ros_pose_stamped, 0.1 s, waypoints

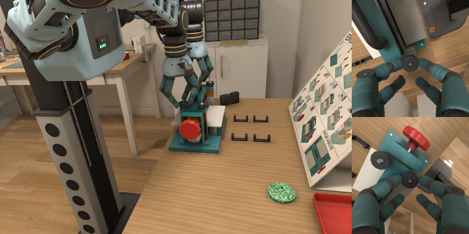R 355 -74 944, 0 0 -100, -81 -59 0, 24, tips 19 -20 131, 19 20 131, -19 18 131, -19 -18 131. L 372 98 944, 0 0 -100, -92 39 0, 24, tips 19 19 131, 19 -20 131, -19 -16 130, -19 17 130. Base. Camera 546 -757 1257, -26 85 -46, 96 24 -10
right_pose: {position: {x: 0.3550, y: -0.0744, z: 0.9443}, orientation: {x: -0.891, y: 0.453, z: 0.002, w: 0.001}}
right_gripper: {position: 0.0238}
right_thumb: {thumb_x: 0.0189, thumb_y: -0.0200, thumb_z: 0.1308}
right_index: {index_x: 0.0186, index_y: 0.0199, index_z: 0.1307}
right_middle: {middle_x: -0.0186, middle_y: 0.0181, middle_z: 0.1306}
right_ring: {ring_x: -0.0186, ring_y: -0.0183, ring_z: 0.1307}
left_pose: {position: {x: 0.3725, y: 0.0978, z: 0.9436}, orientation: {x: 0.554, y: -0.833, z: -0.001, w: 0.000}}
left_gripper: {position: 0.0237}
left_thumb: {thumb_x: 0.0189, thumb_y: 0.0194, thumb_z: 0.1311}
left_index: {index_x: 0.0186, index_y: -0.0205, index_z: 0.1310}
left_middle: {middle_x: -0.0186, middle_y: -0.0164, middle_z: 0.1299}
left_ring: {ring_x: -0.0186, ring_y: 0.0167, ring_z: 0.1300}
base: {forward: 0.0000, left: 0.0000, turn_left: 0.000}

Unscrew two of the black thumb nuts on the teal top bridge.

right_pose: {position: {x: 0.3496, y: -0.0816, z: 0.9449}, orientation: {x: -0.981, y: 0.194, z: 0.000, w: 0.003}}
right_gripper: {position: 0.0065}
right_thumb: {thumb_x: 0.0190, thumb_y: -0.0047, thumb_z: 0.1246}
right_index: {index_x: 0.0186, index_y: -0.0044, index_z: 0.1206}
right_middle: {middle_x: -0.0186, middle_y: -0.0052, middle_z: 0.1207}
right_ring: {ring_x: -0.0186, ring_y: 0.0045, ring_z: 0.1208}
left_pose: {position: {x: 0.3622, y: 0.0981, z: 0.9438}, orientation: {x: 0.762, y: -0.648, z: -0.001, w: 0.002}}
left_gripper: {position: 0.0070}
left_thumb: {thumb_x: 0.0189, thumb_y: 0.0064, thumb_z: 0.1261}
left_index: {index_x: 0.0186, index_y: -0.0005, index_z: 0.1237}
left_middle: {middle_x: -0.0186, middle_y: -0.0017, middle_z: 0.1241}
left_ring: {ring_x: -0.0186, ring_y: 0.0010, ring_z: 0.1242}
base: {forward: 0.0001, left: 0.0004, turn_left: -0.001}
